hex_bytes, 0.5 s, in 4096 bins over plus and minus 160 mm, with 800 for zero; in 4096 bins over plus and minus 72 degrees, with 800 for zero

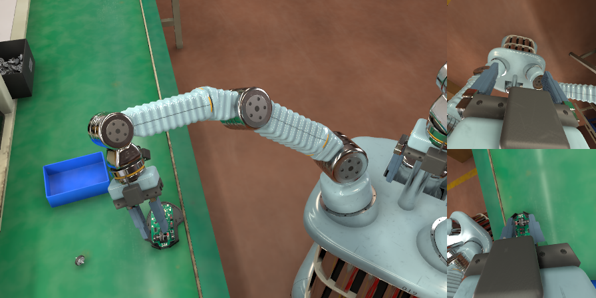R -150 786 515, 31 85 -43, -95 26 -17, 31. L 343 621 493, 0 100 0, -85 0 53, 94. Camera 833, -1 73 68, 100 1 0

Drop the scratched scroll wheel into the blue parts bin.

7FC7F47C37DF7BA7E5AB8800800800800800800000
